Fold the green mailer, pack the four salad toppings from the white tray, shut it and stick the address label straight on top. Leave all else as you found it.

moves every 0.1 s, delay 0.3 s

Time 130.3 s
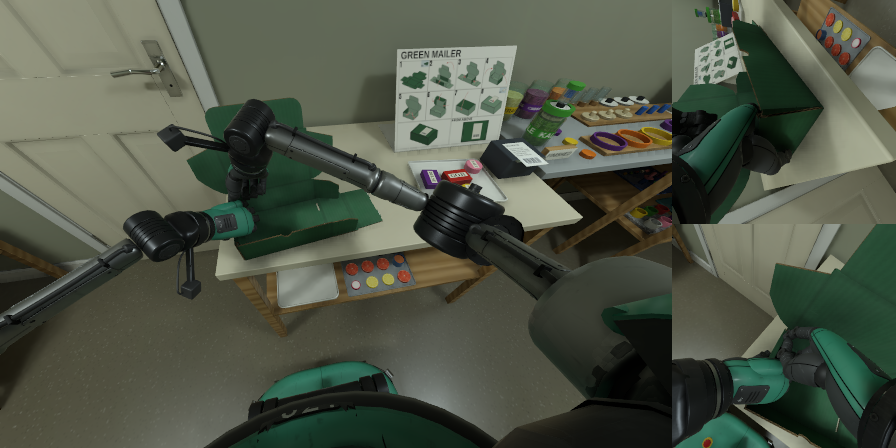C553 R451596332485592465464528589000t533578594i529612621m505540564r490538559l478537555e546566302 L444613335471575560407492465005t511462623i520442624m504442624r488442622l474441609e383571233 E489545

R504489497498498498500t498494507
R507481499500496500500i500497501
R515481502504493502500i502502499e517493505
R520485506507490504500t501500500i502503499
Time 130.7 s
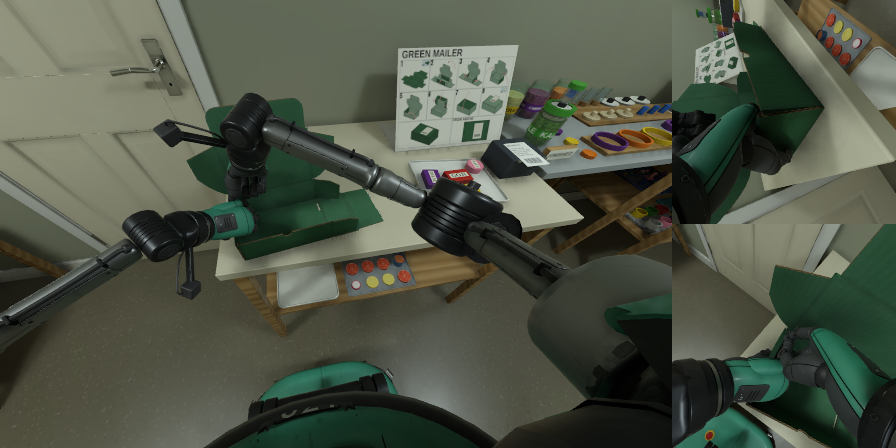C553 R453593331488592462464532588000t532578595i526607623m505540564r490538559l478537555e546565302 L444613335472575560407493465005t512462623i520442624m504442624r488442622l473442609e384571232 E489545

R527490508509486506500t502504496i502503499
R533494510511482507500t502505495
R537496511513481508500
R538497511514480509500
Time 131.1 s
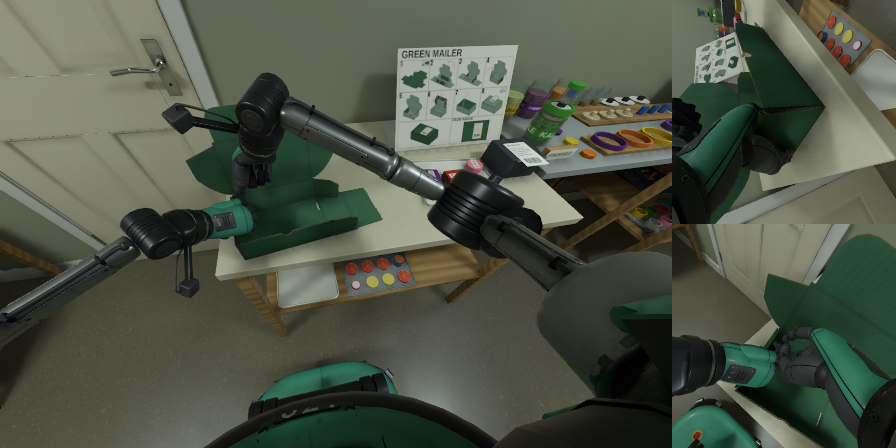C553 R459587332488594467453524585000t531574599i528609622m505540564r490538559l478537555e552563304 L444613335472576559407493465005t513462623i520442624m504442624r488443622l473442609e384571233 E489545

R538497511513480509500
R537498511513481508500
R533498510512483507500
R528499508510485506500
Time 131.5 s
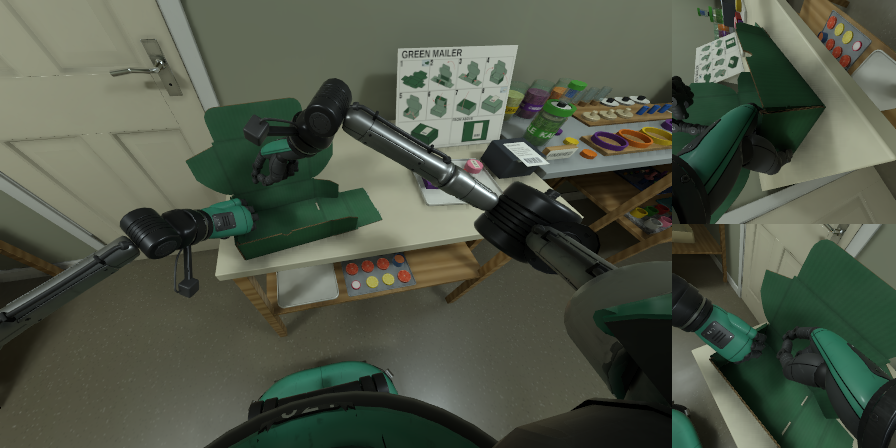C553 R474585337484597483429501571000t533578595i529609622m505540564r490538559l478537555e571566300 L444613335473576559407493465005t513462623i520442624m504442624r488443622l473442609e383571233 E489545

R521499506507489505500
R514500504504493503500
R506500503502496501500
Li500509497
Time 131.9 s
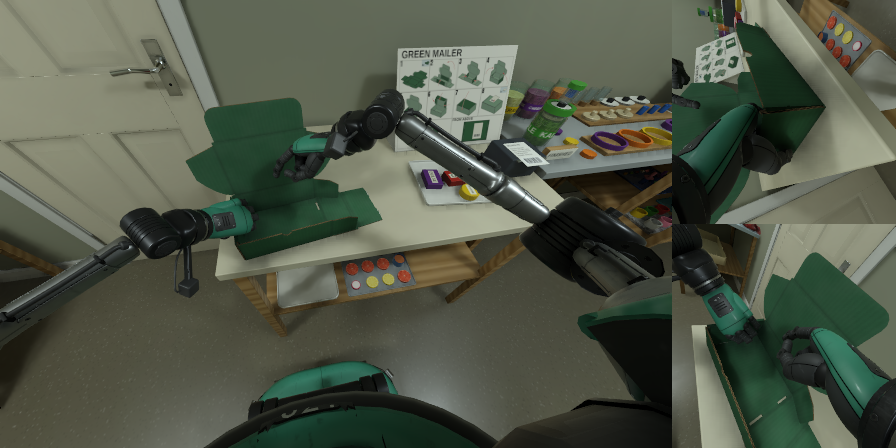C553 R487584341477597495416483551000t533578595i529609622m505540564r490538559l478537555e587567293 L444613335473576559407493465005t513462623i520442624m504442624r488443622l473442609e383571233 E489545

hold
hold
hold
R500500500
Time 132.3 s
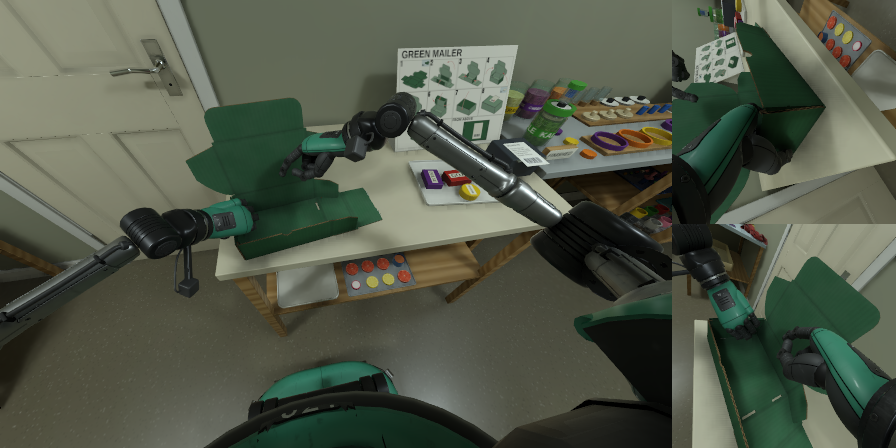C553 R490584342476597496414480547000t533578595i529609622m505540564r490538559l478537555e591566291 L444613335473576559407493465005t513462623i521442624m504442624r488443622l473442609e384571233 E489545

R500500499
hold
R500500499
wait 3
R495500499498503499500 Lt505488496i499508497m500504499
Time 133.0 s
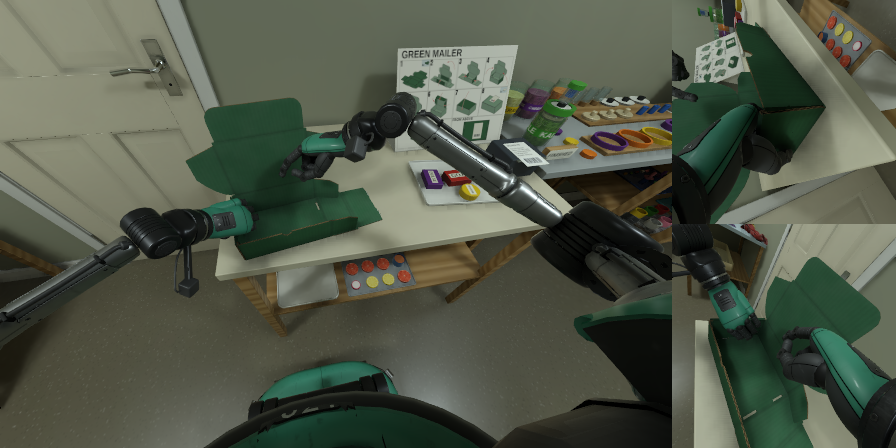C553 R490584341476597496414480547000t533578595i529609622m505540564r490538559l478537555e591566291 L444613335473576559407493465005t513462623i521442624m504442624r488443622l473442609e383571233 E489545

R489499497495507497500 Lt504491497i499507497m500503499r500502499
R480497495492512495500 Lt504493498i500505498
R473496494489516492500e470493519 Lt504494499i500504499r500501500l500499500
R468495492486520491500e462491522 Lt504495499i500503499m500502500
R466495491485521490500 Lt503495499m500501500
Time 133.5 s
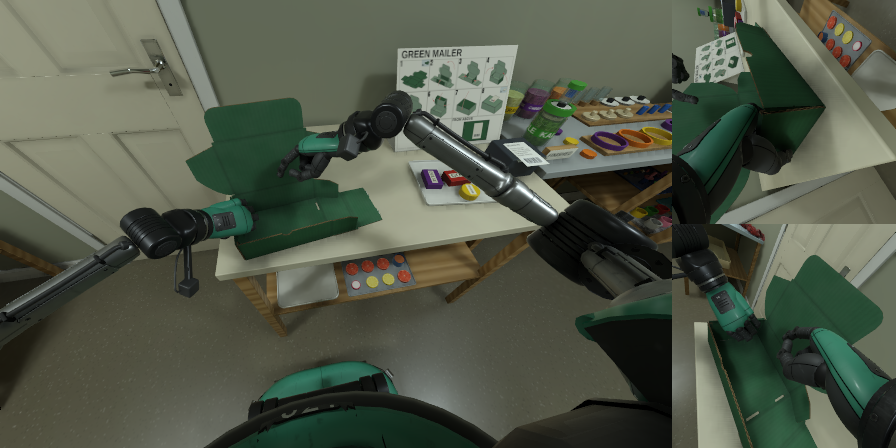C553 R488584340477597494416483551000t533578595i529609622m505540564r490538559l478537555e588566292 L444613335473576559407493465005t513462623i520442624m504442624r488443622l473442609e383571233 E489545

R465496491485522490500
R465495491485522491500 Lt502495499i500502500l500499500
R465498491486520491500
R466503492488517492500
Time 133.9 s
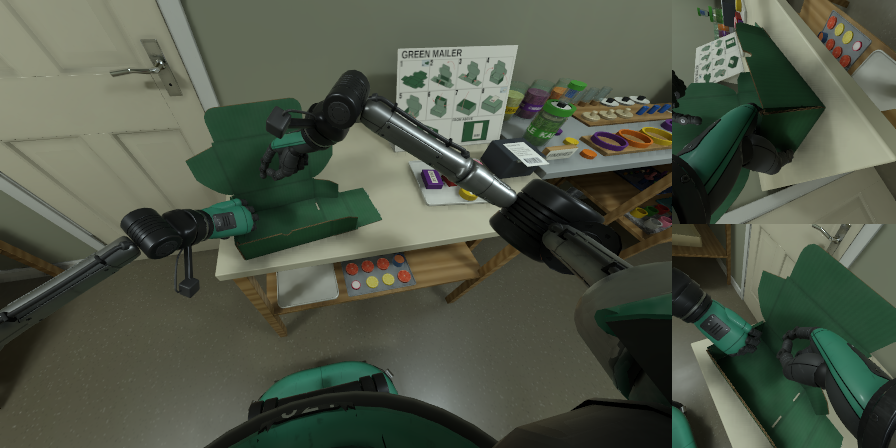C553 R474582336486596477434508575000t533578595i529609622m505540564r490538559l478537555e569563302 L444613335473576559407494465006t514463624i520442624m504442624r487443622l473441609e384571233 E489545

R468511493492511495500 Li500503499m500502500
R473518495496506497500
R481522498499503499500 Lt501495498l500499500
R489523499 Lm500502499
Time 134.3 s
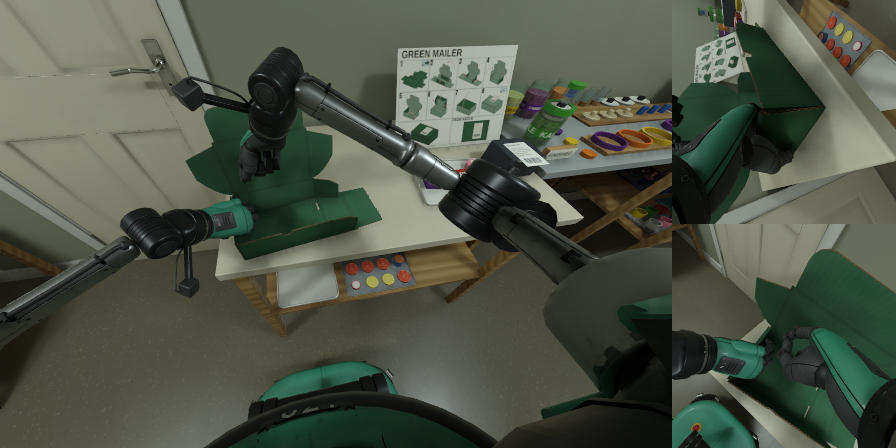C553 R460582333489592462459531586000t533578595i529609622m505540564r490538559l478537555e550559305 L444613335473576559407494465006t514463624i520442625m504442625r487443622l473440609e384571233 E489545

R496521500 Lt501495499
R499518499
R501515498500500500500
R501513497
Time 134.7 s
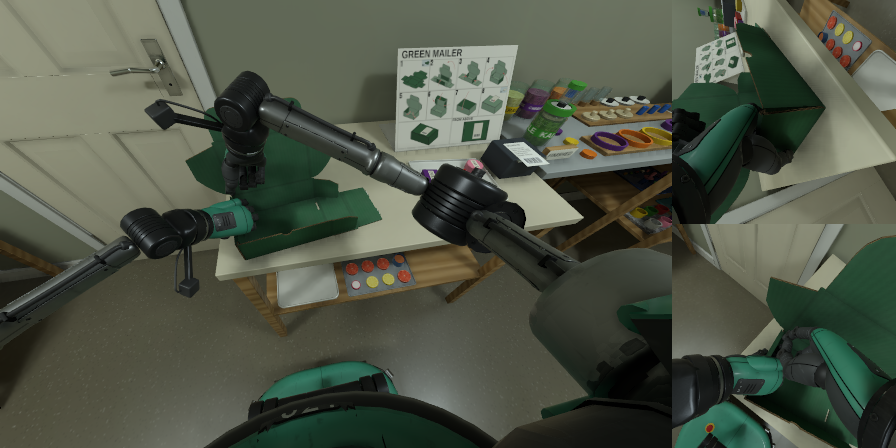C553 R452591332490591461463533587000t533578595i529609622m505540564r490538559l478537555e545562304 L444613335473576559407494465006t513463624i520442624m504442625r487443622l473439609e384571233 E489545

R501514496
R502518496t499498502e504504498
R502519496i499500500
R502520496t499497504i497500500
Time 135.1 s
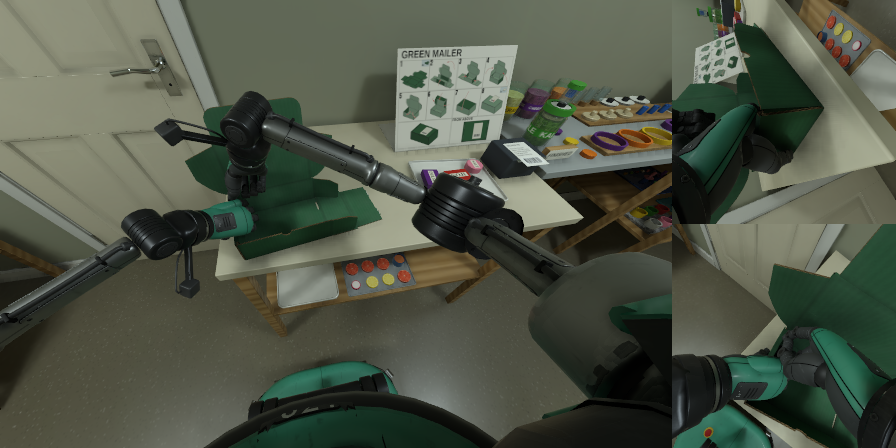C553 R452595332488592461462532587000t533580593i529609622m505540564r490538559l478537555e545564303 L444613335472576559407493465006t513463624i520442624m504442624r487443622l473439609e383571233 E489545

Rt499496504
R502519497t498495505
Rt498495506i496500501
Rt498494507i495500501
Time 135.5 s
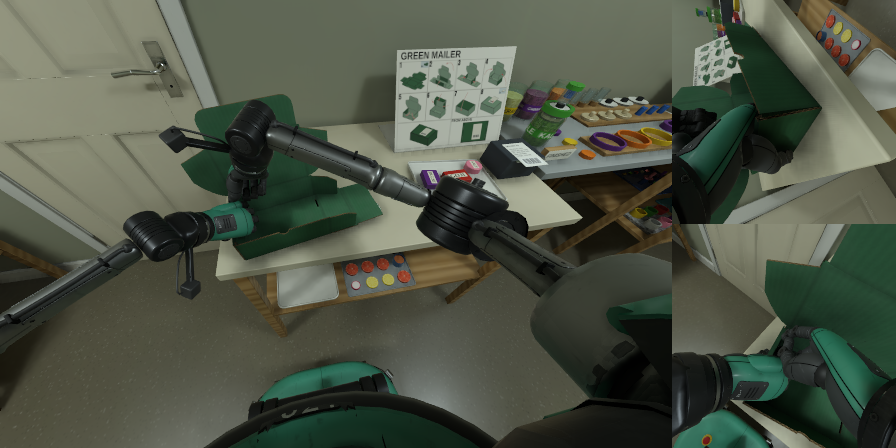C553 R452596332486592464462528588000t533581591i532610621m505540564r490538559l478537555e547565303 L444614336472575559407493465006t512464624i520442624m504443624r488443622l474439609e383571233 E489545

R503519497
Rt498494507i494500500
R503519497t498493508i494501500 Lt503493498m500501500r500501499
R503517498i494501500 Li500503499
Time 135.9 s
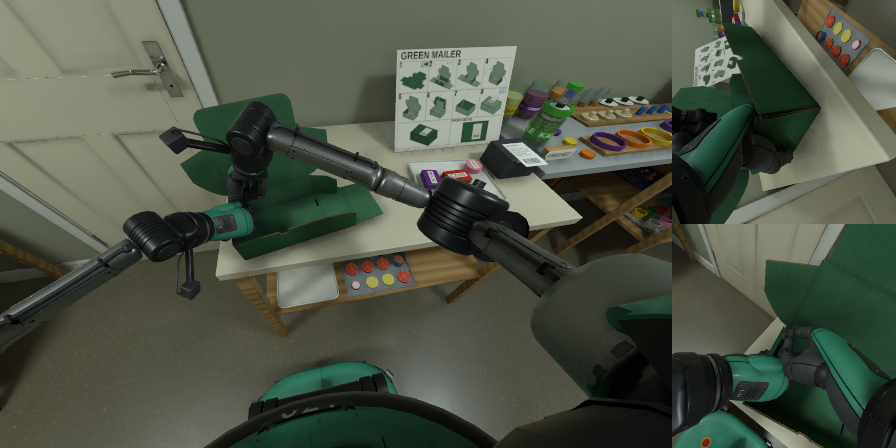C553 R452596332485592465462528588000t533580592i531610622m505540564r490538559l478537555e547565303 L444614336472575560407493465006t512464624i520442624m504443624r488443622l474439609e383571233 E489545

R503515498i494500500 L500498501t503492498i500504499
R503513499t499493508i494501499 L500498500
R503511500 L500498498
R503510499 L501498496
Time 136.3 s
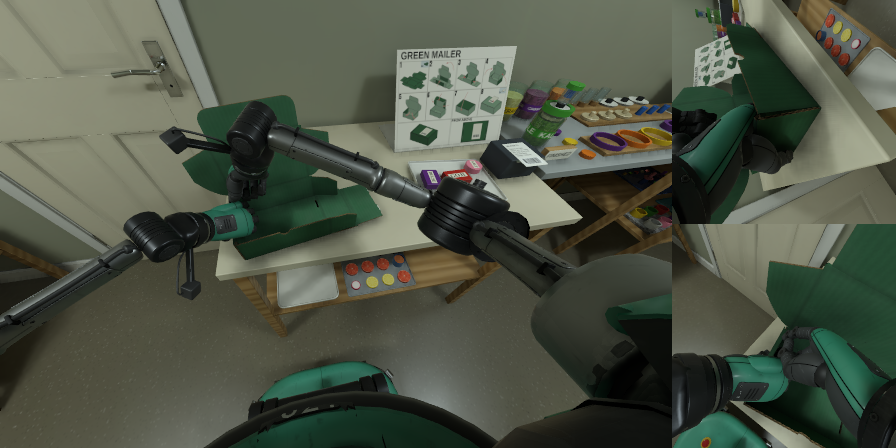C553 R452596332485592465462527588000t532579593i530610622m505540564r490538559l478537555e548565303 L444614336472575560407492465006t513463624i520442624m504442625r488444621l474439609e383571233 E489545

R503509499 L502498495m500503499r500501500
R503505499i497501500 L502498495
R502500500t498498502i497501500 L501498495
R500495501t498499501i499502500
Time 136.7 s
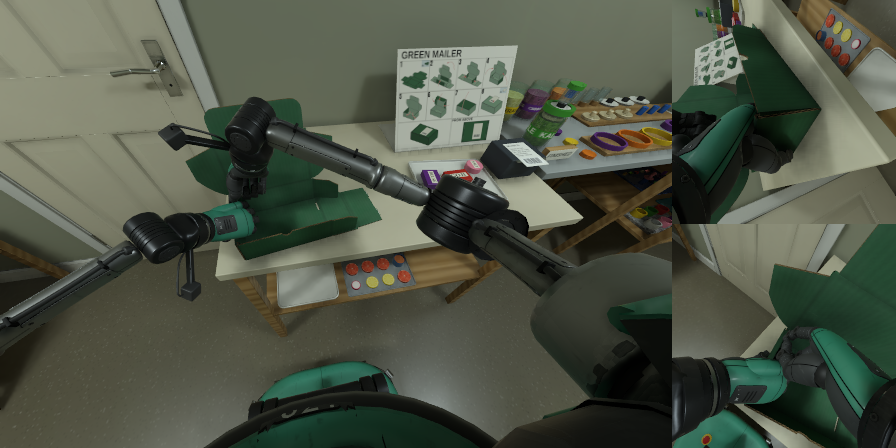C553 R452596332486592463462529588000t533576597i528609621m505540564r490538559l478537555e547564303 L444614334471575560407492465006t513463624i520442625m504442625r487443621l473439609e384571232 E489545

R497490502t499500500i503500500
R497493502t500500499i504500500
R498498501t501503496i503499500 Lt500492498m500503499
R499505500t501504496
